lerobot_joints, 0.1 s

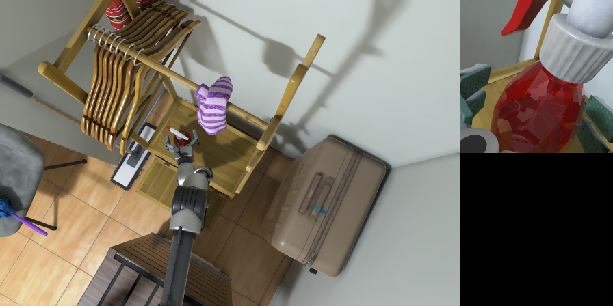R joints -21 93 74 157 50 6, 887 308 509, 67 58 -47, 66 -75 0, 112. Camera 704 -40 2202, 13 7 -99, 49 -87 1
{"j1.pos": -21.0, "j2.pos": 92.9, "j3.pos": 73.9, "j4.pos": 156.5, "j5.pos": 50.0, "j6.pos": 5.6, "grip.pos": 100}

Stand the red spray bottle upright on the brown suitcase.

{"j1.pos": -21.0, "j2.pos": 92.9, "j3.pos": 74.0, "j4.pos": 156.6, "j5.pos": 50.1, "j6.pos": 5.5, "grip.pos": 100}
